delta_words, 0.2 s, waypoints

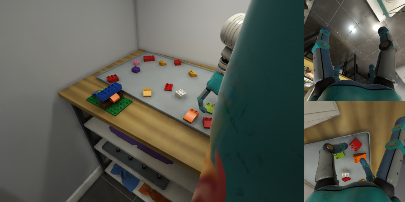R 189 302 320, 0 100 0, -100 0 8, 45, tips 0 -30 123, 96 0 109, 0 29 123, -92 0 112. L -295 189 -511, 0 100 0, 53 0 85, 126, tips 0 73 123, 73 0 123, 0 -73 123, -73 0 123. Base. Head -58 40. Camera 375, 0 64 77, 100 0 0

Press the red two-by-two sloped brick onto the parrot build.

R left 2 down 5 tipaway 0 open 1t500500500i499500500m500500500r498500498 L right 0 B500500500
